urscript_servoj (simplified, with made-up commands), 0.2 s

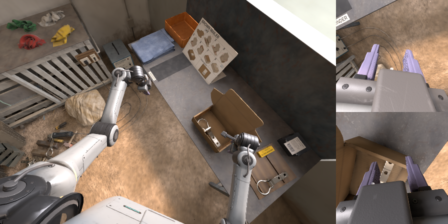R joints -4 8 0 102 2 -97 95, 417 -311 943, 3 -13 -99, -99 10 -4, 51. L joints 28 10 9 68 -68 -80 -16, 590 299 987, 20 -4 -98, -93 -32 -18, 48. Torso joints 623. Base. Camera 213 19 1730, 34 12 -93, 34 -94 0
right: servoj([-0.0678, 0.1316, -0.0075, 1.7872, 0.0369, -1.6880, 1.6525])
right: rq_move(116)
left: servoj([0.4970, 0.1719, 0.1623, 1.1804, -1.1908, -1.4022, -0.2709])
left: rq_move(124)
set_torso([0.623])
set_base([0.000, 0.000, 0.0000])

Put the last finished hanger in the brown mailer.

right: servoj([-0.1481, 0.1105, 0.1010, 1.8615, -0.0400, -1.6481, 1.4735])
left: servoj([0.4963, 0.1722, 0.1614, 1.1815, -1.1901, -1.4022, -0.2706])
set_base([0.000, 0.000, 0.0003])
